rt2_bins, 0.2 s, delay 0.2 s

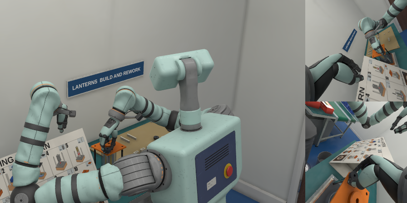R 409 2 170, 0 0 -100, 6 100 0, 11, tips 13 23 104, 13 56 105, 5 37 53. L 425 200 324, 10 -14 -98, -58 80 -17, 9, tips 13 -29 105, 18 -50 105, 4 -50 106. Base. Camera -573 1013 957, 57 -73 -39, -78 -63 5

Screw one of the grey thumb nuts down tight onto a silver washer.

0 128 128 128 128 127 126 255 128 128 128 128 128 128 128 128 128 128 128 128 128 128 128 229 128 128 128 128 128 128 128 128 128 128 128 128
